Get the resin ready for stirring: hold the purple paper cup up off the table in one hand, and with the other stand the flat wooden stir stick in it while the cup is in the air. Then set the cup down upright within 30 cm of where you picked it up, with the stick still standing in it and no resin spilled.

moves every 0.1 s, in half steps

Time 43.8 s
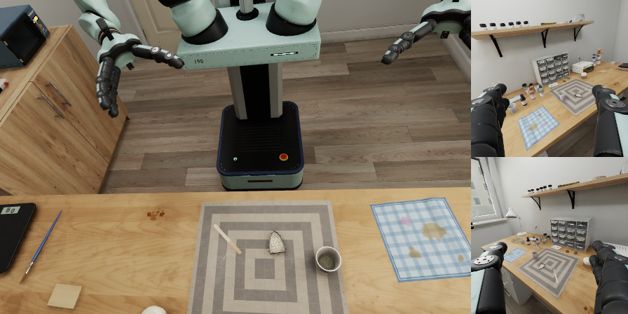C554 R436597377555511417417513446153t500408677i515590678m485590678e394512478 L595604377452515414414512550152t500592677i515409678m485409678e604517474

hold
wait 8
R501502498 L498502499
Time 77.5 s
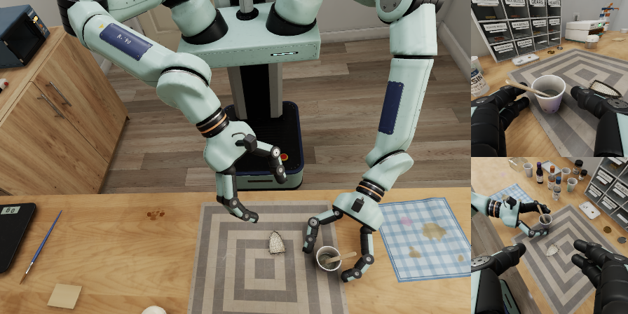C554 R499635322543581461433500426088t500444677i515554678m485554678e406571412 L534679299441539430424500565079t500551677i515450678m485450678e583583403

L506498507
L515496519
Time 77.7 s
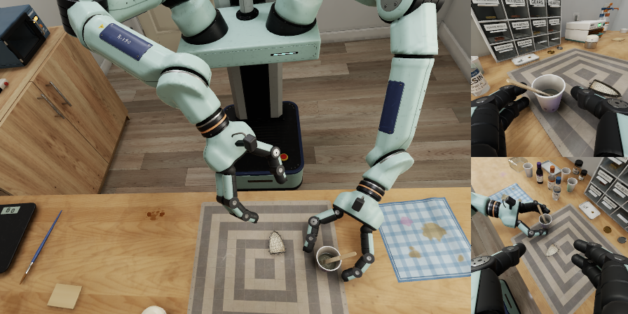C554 R499635322543581461433500426088t500444677i515554678m485554678e406571412 L535679300441539430424500564079t500551677i515450678m485450678e583583403

L527490533
L538482546
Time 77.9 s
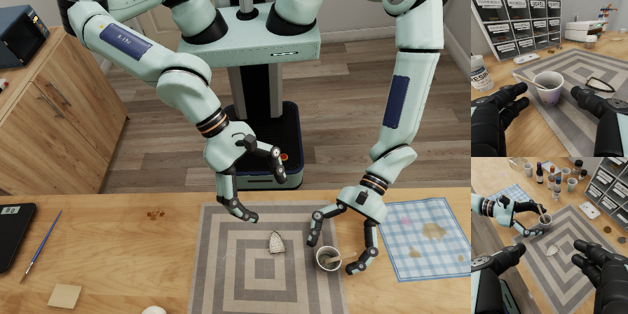C554 R499635322543581461433500426088t500444677i515554678m485554678e406571412 L538678304441539430423500564079t500552677i515450678m485450678e585581405

L546472555503500497500e527442524
L549462558512500491500e515418529
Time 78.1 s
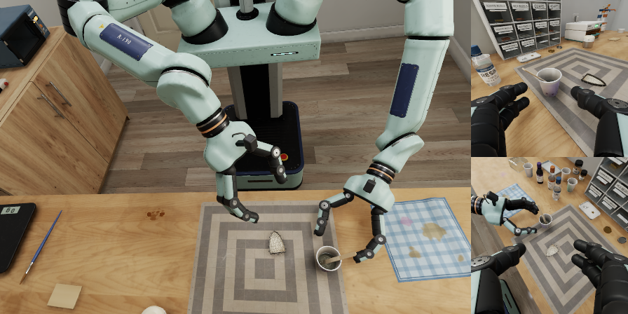C554 R499635322543581461433500426088t500444677i515554678m485554678e406571412 L544675310442541430423500564079t500552677i515450678m485450678e589575408

L545452557519502483500
L542442554524502480500
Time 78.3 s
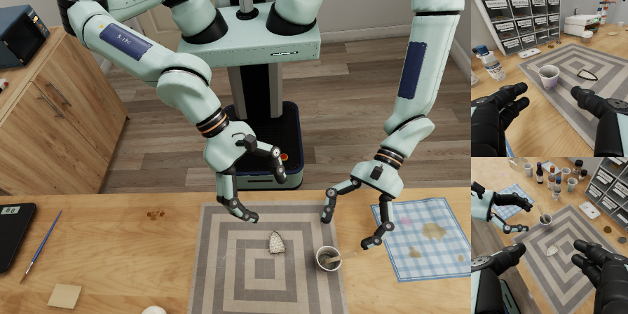C554 R499635322543581461433500426088t500444677i515554678m485554678e406571412 L548670316445550433423500564079t500552677i515450678m485450678e590565411

L536438545524500480500
L529440534522500482500
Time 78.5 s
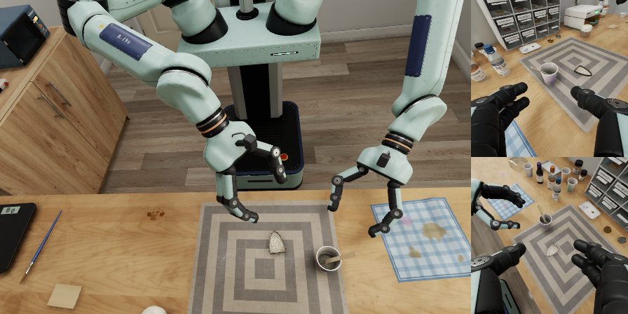C554 R499635322543581461433500426088t500444677i515554678m485554678e406571412 L552663320448559438423500564079t500552677i515450678m485450678e588553416

L521450526519500485500
L514462515514502488500
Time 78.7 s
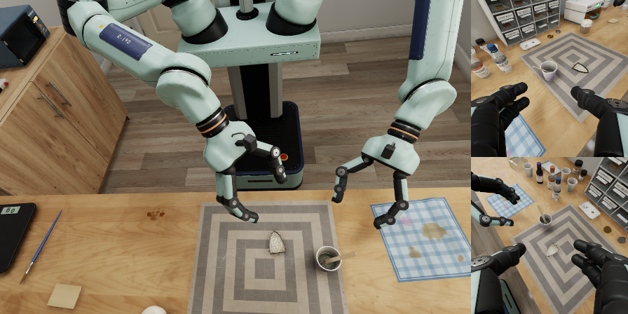C554 R499635322543581461433500426088t500444677i515554678m485554678e406571412 L554659323451565441423500564079t500552677i515450678m485450678e585546419

L506476509509502494500
L503488503503500497500
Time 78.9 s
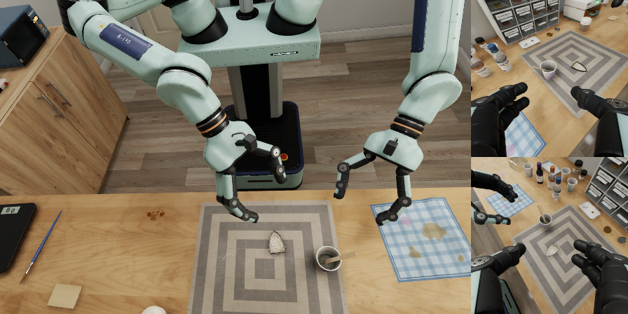C554 R499635322543581461433500426088t500444677i515554678m485554678e406571412 L555657324452567443423500564079t500552677i515450678m485450678e583543420

hold
hold
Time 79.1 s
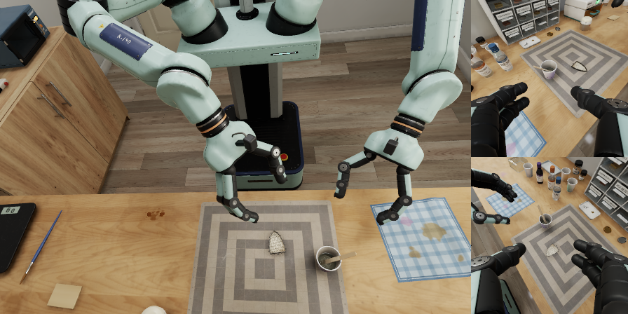C554 R499635322543581461433500426088t500444677i515554678m485554678e406571412 L555656324453567443423500564079t500552677i515450678m485450678e583542421

hold
hold
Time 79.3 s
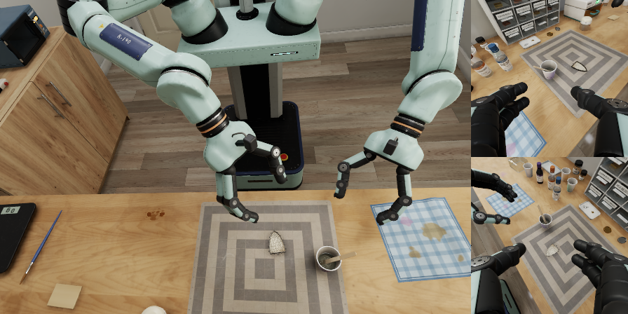C554 R499635322543581461433500426088t500444677i515554678m485554678e406571412 L555656324453567443423500564079t500552677i515450678m485450678e583542421

hold
hold
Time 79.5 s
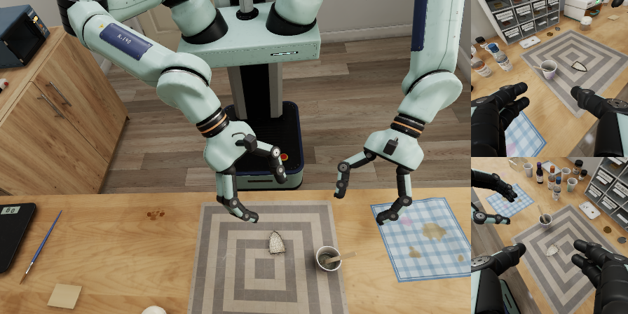C554 R499635322543581461433500426088t500444677i515554678m485554678e406571412 L555656324453567443423500564079t500552677i515450678m485450678e583542421

hold
hold
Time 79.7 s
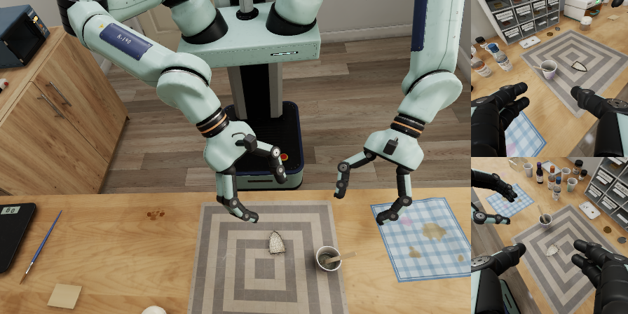C554 R499635322543581461433500426088t500444677i515554678m485554678e406571412 L555656324453567443423500564079t500552677i515450678m485450678e583542421

hold
hold
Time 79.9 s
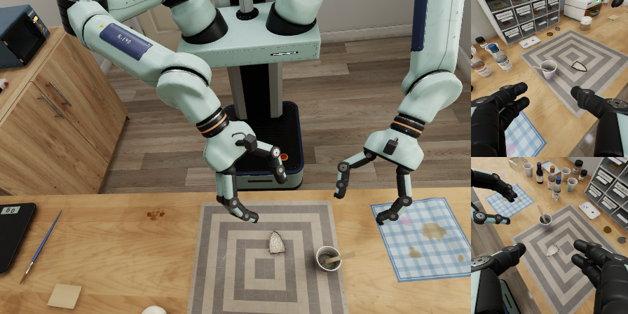C554 R499635322543581461433500426088t500444677i515554678m485554678e406571412 L555656324453567443423500564079t500552677i515450678m485450678e583542421

hold
hold
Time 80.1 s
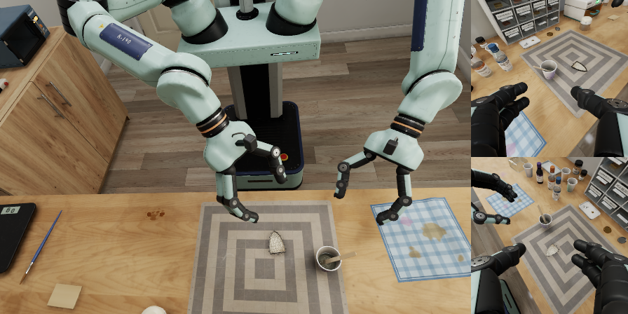C554 R499635322543581461433500426088t500444677i515554678m485554678e406571412 L555656324453567443423500564079t500552677i515450678m485450678e583542421

hold
hold
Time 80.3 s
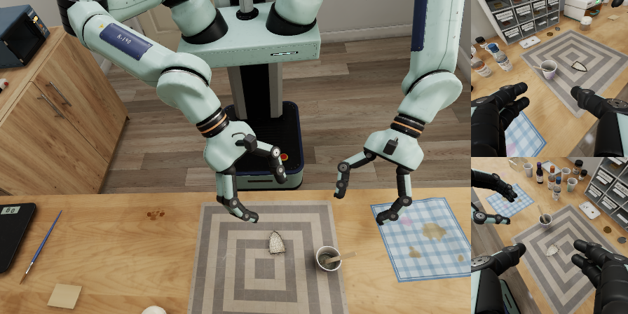C554 R499635322543581461433500426088t500444677i515554678m485554678e406571412 L555656324453567443423500564079t500552677i515450678m485450678e583542421

done
